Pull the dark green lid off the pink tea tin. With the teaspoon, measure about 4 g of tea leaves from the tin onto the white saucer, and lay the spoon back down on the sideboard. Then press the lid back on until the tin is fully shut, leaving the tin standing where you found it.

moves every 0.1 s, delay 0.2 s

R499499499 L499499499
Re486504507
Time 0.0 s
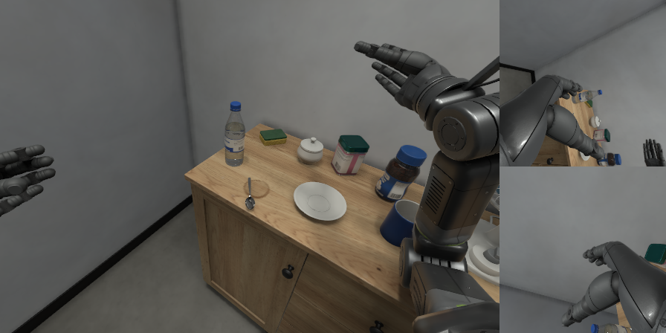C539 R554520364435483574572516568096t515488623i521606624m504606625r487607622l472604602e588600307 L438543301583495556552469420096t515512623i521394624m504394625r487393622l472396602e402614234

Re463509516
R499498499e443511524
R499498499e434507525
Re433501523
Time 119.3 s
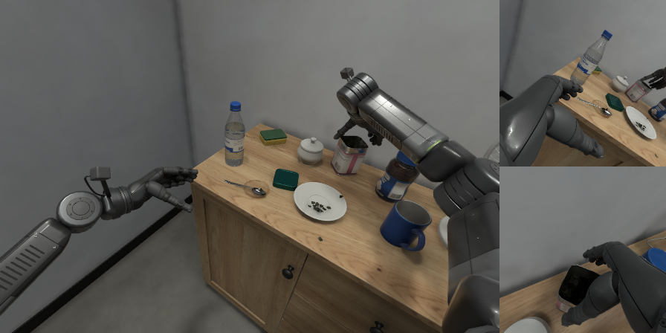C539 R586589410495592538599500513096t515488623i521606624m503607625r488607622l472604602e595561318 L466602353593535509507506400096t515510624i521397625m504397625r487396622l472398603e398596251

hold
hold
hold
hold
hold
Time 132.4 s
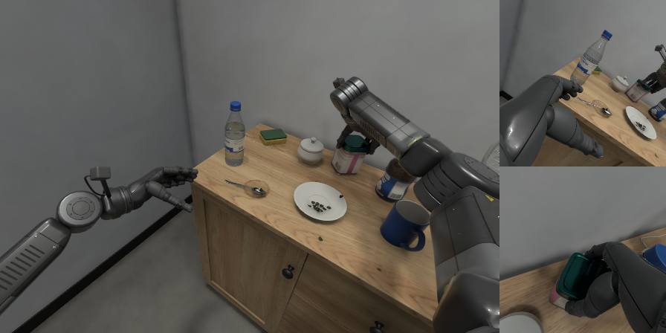C539 R586600409497598521599501510076t516503624i521596626m504592625r487590622l473591609e589563322 L466602353593535509507506400096t515510624i521397625m504397625r487396622l472398603e398596251

Rt500499500i500503500m500503500r500504500l500504499
Rt500490500i500505500m500508500r500509500l499509496
Rt500485498i500507499m500512500r501512500l499511495
Rt500487498i500506499
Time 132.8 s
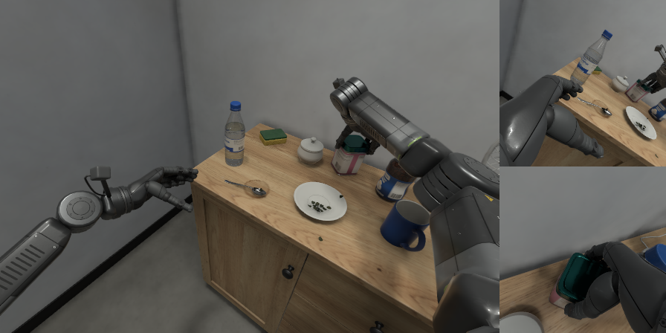C539 R586600409497598521599501510081t516501624i521599625m504595625r487594622l473593608e589563322 L467602353593535509507506400096t515510624i521397625m504397625r487396622l472398603e398596251

Rt499495499r501507499l499507496
hold
Rl500502499
R500496499
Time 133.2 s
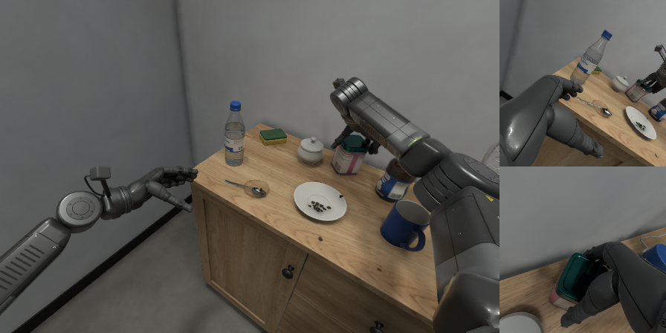C539 R586600409497598521599501510096t515487623i521606624m503606625r488606622l472602603e589563322 L466601353593535509507506400096t515510624i521397625m504397625r487396622l472398603e398596250

R500492500499501499500
R500489500
R499488501498501499500
R500491500
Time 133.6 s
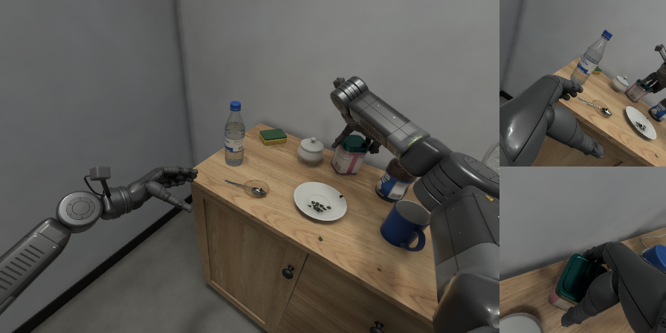C539 R587599409497598521600501510096t515488623i521606624m503606625r488607621l472604602e588562322 L466601353593535509507506400096t515510624i521397625m504397625r487396622l472398603e398596250

R500494499
hold
hold
R499498499
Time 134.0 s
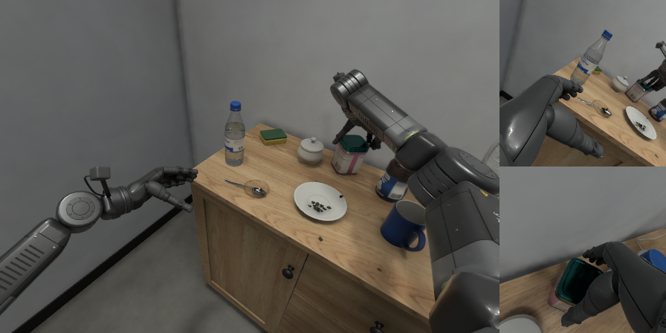C539 R587596410498598519600500509096t515488623i521606624m503606625r488607621l472604602e586561323 L466602353593535509507506400096t515510624i521397625m504397625r487396622l472398603e398596250

Rt500508502i500497501m501497500r500496500l500498501
Rt500510502i500495501m501495500r500494500l500497502
Rt500509501r500494500
Rt500505500i500495500m500495500r500494500
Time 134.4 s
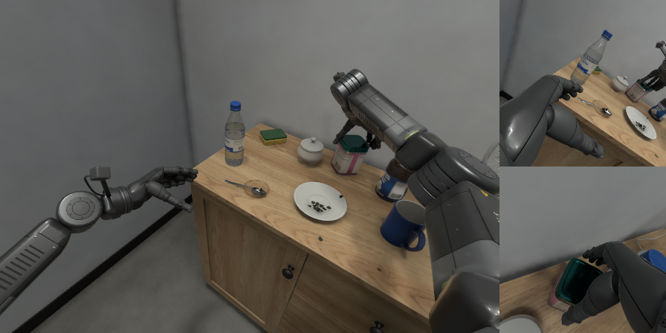C539 R587596410498598519600500509094t515494624i521603625m504604625r488603621l472602603e586561323 L466602353593535509507506400096t515510624i521397625m504397625r487396622l472398603e398596250

Rt500503500i500495500m500495500r500494500l500497502
Rt500504500i500495500m500495500r500494500l500497502
Rt500505500i500495500m500495500r500494500l500497502
Rt500499500i500495500m500495500r500494500l501497502
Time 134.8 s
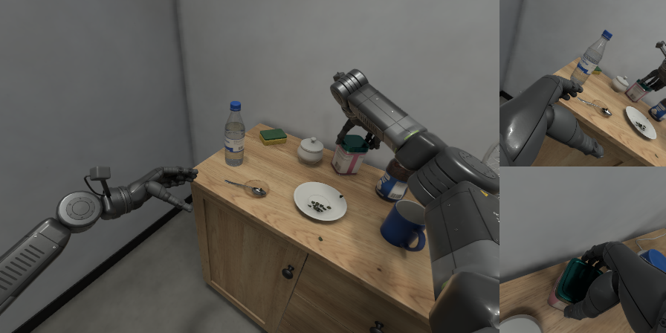C539 R587596410498598519600500509082t515499625i521596626m504597625r488596621l472599605e586561323 L466602353593535509507506400096t515510624i521397625m504397625r487396622l472398603e398596250

Ri499500500m500495500r500494500l501496502
Ri500501500m500495500r500500501
Rm500495500l500496502
Rt500509501i500496500m500499500r500499500l500495502
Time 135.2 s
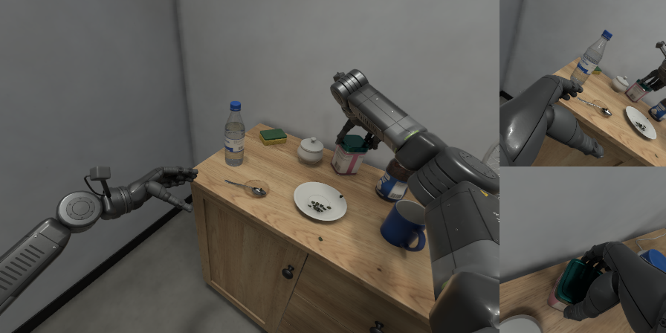C539 R587596410498598519600500509081t515497624i521594625m504592625r488591621l473595607e586561323 L466601353593535509507506400096t515510624i521397625m504397625r487396622l472398603e398596250

Rt501527501i500486501m500494500r500498500
Rt502544496i499478500m500489499r500496500
Rt502547493i499476499m500486498r500494500
R500496499m500485498r500493500
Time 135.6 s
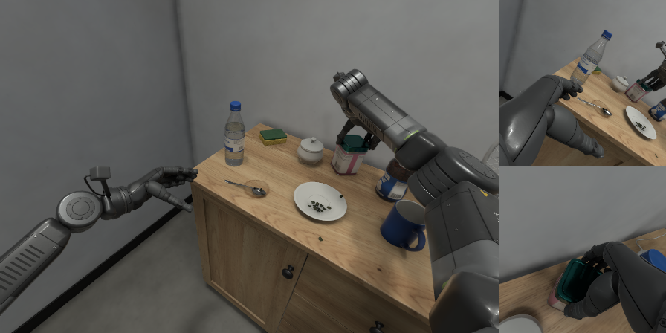C539 R587596410498598519600500509076t516501625i521592626m504592625r488592622l473590609e586561323 L466602353593535509507506400096t515510624i521397625m504397625r487396622l472398603e398596250

R500494499t501544493i500475499
R500492498
R500492498r501493500
R500493498
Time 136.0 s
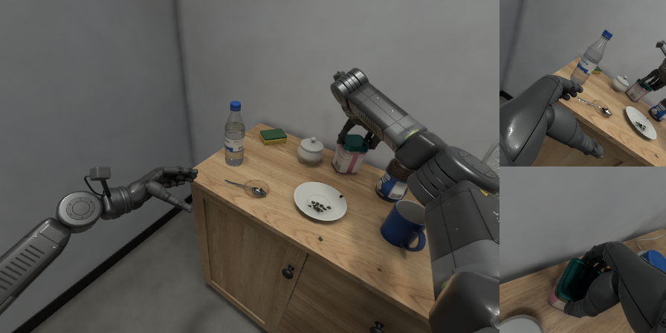C539 R587595410498598519600500509075t516502625i521592626m504592625r487591622l473590609e586561323 L466602353593535509507506400096t515510624i521397625m504397625r487396622l472398603e398596250

hold
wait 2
R499499498
R499501498t500544493
R500503498
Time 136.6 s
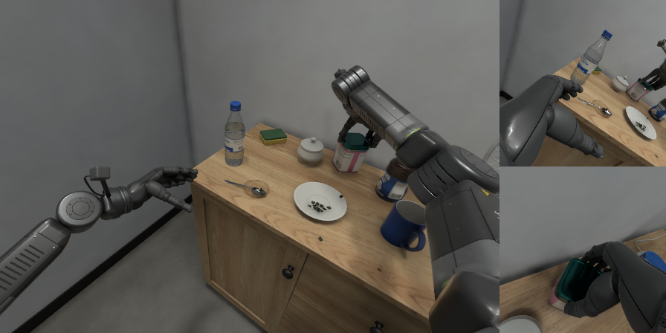C539 R587594410498598519600500509075t516502625i521592626m504592625r488591622l473590609e586561323 L466602353593535509507506400096t515510624i521397625m504397625r487396622l472398603e398596250

R500503499
R500502499
hold
hold
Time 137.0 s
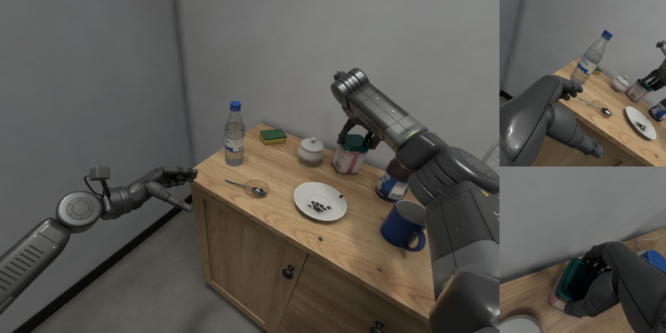C539 R587596410498598519600500509075t516502625i521592626m504592625r488591622l473590609e586561323 L466602353593535509507506400096t515510624i521397625m504397625r487396622l472398603e398596250

R499499498t499534497i500481500m500489499r500495500
Rt499511501i500494501m500496500r500498500
Rt500499500i500501500m500501500r500501500
Rt500499500i500501500m500501500r500501500l500501499
Rt500499500i500502500m500502500r500502500l500502499
Rt500499500i500502500m500502500r500503500l500504499
Rt500495500i500506500m500507500r500507500l500505498
